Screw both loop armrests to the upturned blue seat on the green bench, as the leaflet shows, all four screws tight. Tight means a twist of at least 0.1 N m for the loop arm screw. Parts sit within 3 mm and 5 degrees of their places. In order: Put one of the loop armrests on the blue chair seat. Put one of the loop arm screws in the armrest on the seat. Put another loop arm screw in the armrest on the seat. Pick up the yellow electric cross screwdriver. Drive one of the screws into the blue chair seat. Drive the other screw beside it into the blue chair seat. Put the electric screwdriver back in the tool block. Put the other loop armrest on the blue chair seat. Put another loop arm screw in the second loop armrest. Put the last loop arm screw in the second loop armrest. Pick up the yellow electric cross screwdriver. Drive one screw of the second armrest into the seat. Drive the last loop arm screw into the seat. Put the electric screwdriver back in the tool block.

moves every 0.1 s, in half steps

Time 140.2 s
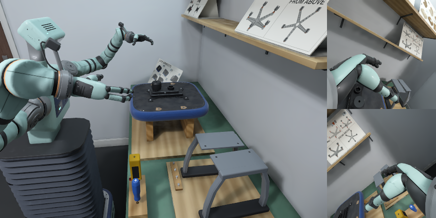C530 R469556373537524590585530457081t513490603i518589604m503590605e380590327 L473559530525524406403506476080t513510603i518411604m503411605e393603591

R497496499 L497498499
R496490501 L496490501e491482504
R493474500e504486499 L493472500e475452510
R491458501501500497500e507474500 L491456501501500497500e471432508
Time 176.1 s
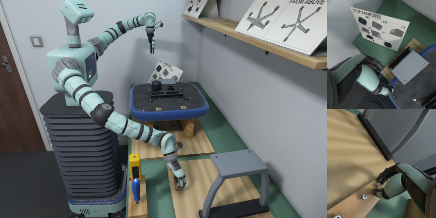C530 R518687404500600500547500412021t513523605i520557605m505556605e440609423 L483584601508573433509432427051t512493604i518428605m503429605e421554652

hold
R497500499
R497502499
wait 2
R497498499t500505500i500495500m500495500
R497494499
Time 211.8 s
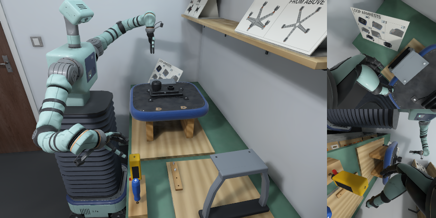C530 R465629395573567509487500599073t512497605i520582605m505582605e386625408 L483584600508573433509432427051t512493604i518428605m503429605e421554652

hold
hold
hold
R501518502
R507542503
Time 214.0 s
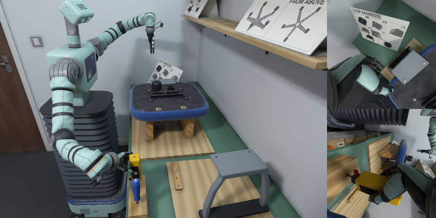C530 R473654396574567510487500599047t512511605i518570606m503571606e395636418 L483584601508573433509432427051t512493604i518428605m503429605e421554652

Rt500515499i500487499m500490500
Rt501520497i499487499m500489500
Rt502523497i499485498m500488499
Rt502524496m500487498
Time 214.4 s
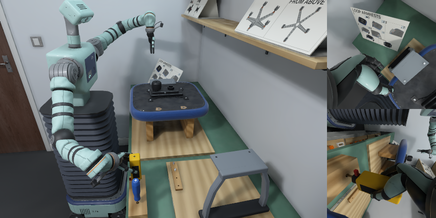C530 R473654396574567510487500599037t512515606i518564607m503565607e395636418 L483584600508573433509432427051t512493604i518428605m503429605e421554652

Rt501524496m501487497
hold
Rt501525495
hold
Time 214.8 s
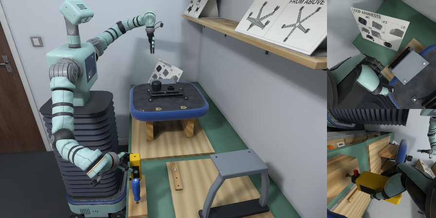C530 R473654396574567510487500599037t511515607i518564607m503564608e395636418 L483584601508573433509432427051t512493604i518428605m503429605e421554652

R498494501
R498480501
R498462501
R497450502
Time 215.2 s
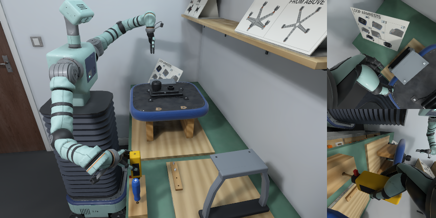C530 R473649396574567510487500599037t512515607i518564607m504564608e395635416 L483584600508574433509432427051t512493604i518428605m503429605e421554652

R497444502
R497442502e500482483
R497442502e501482484
R498444501
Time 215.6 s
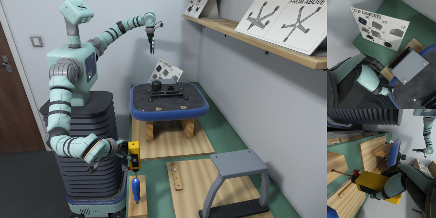C530 R473639396574567510487500599037t512515607i518564607m504564608e394631412 L483584600508573433509432427051t512493604i518428605m503429605e421555652

R498452501
R497470502
hold
hold
hold
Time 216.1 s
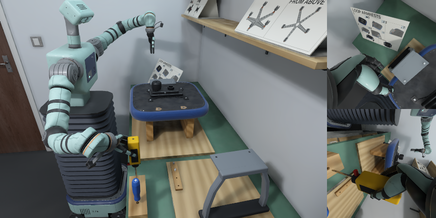C530 R473633396574567510487500599037t512515607i518564607m504564608e393628410 L483584600508574433509432427051t512493604i518428605m503429605e421555652

R503484522
R508470543
R511458563499502498500
R514450577499504498500
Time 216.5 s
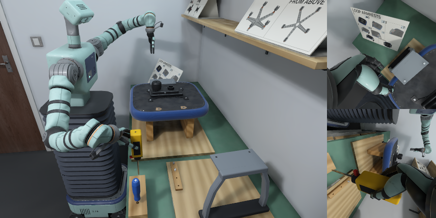C530 R475629402574567509487500599037t512515607i518564607m504564608e393629411 L483584600508574433509432427051t512493604i518428605m503429605e421555652

R515446586e517508510
R517446588502502499500
R517444588502502499500
R517444588501502502500
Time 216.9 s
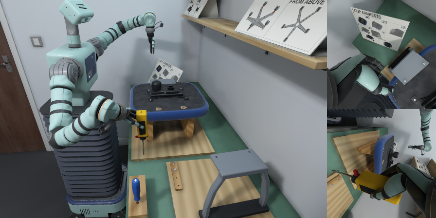C530 R479618421574567507490500600037t512515607i518564607m504564608e397630412 L483584601508573433509432427051t512493604i518428605m503429605e421554652

R518444590502502499500e540490502
R517444588502502499500e548488503
R518442587502502499500
R518440587502502499500
